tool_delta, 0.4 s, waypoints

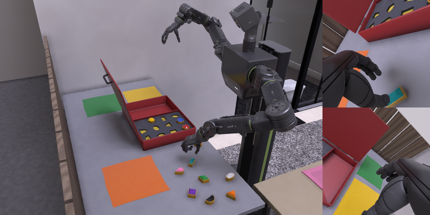R 55 512 1680, 0 100 0, -96 0 -27, 81, tips 13 -10 103, 18 89 104, 3 89 105, -11 90 102, -24 88 86. L 133 873 1061, 0 100 1, 93 0 -38, 36, tips 12 -15 104, 20 -63 105, 5 -63 105, -8 -34 56, -18 -33 50. Base. Camera 951, -1 51 86, 100 2 0

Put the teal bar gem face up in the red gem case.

R500500500500500500500 L492507559500500502500t500500500m500500500r500499499l500500500 B500500500
